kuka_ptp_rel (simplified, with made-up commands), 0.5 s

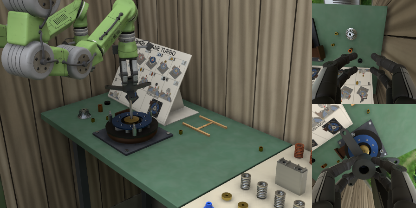R joints -20 -15 74 56 114 155 -107, 469 -54 229, -1 0 -100, -48 -88 1, 31, tips 20 -23 146, 18 24 146, -18 24 145, -18 -24 146. L joints 14 -20 80 46 131 134 28, 481 297 185, 0 0 -100, -2 100 0, 29, tips 19 23 147, 18 -22 147, -18 -23 146, -18 23 147. Torso joints 835. Base. Camera -370 -1286 773, 56 72 -40, 78 -62 -3

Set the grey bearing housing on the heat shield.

R: PTP_REL {A1 -0.14, A2 1.40, A3 -7.24, A4 1.87, A5 8.00, A6 -9.61, A7 8.14}
R: GRIP(16.1)
R: SET_thumb({thumb_x -1.0, thumb_y -0.3, thumb_z 0.5})
R: SET_index({index_x 1.0, index_y 0.0, index_z 0.0})
R: SET_middle({middle_x 1.0, middle_y 0.0, middle_z 0.0})
R: SET_ring({ring_x 1.5, ring_y 0.0, ring_z 0.0})
L: PTP_REL {A1 0.04, A2 0.28, A3 0.23, A4 -0.36, A5 -0.23, A6 0.35, A7 -0.27}
L: GRIP(28.8)
SET_torso({t1 -2.5})
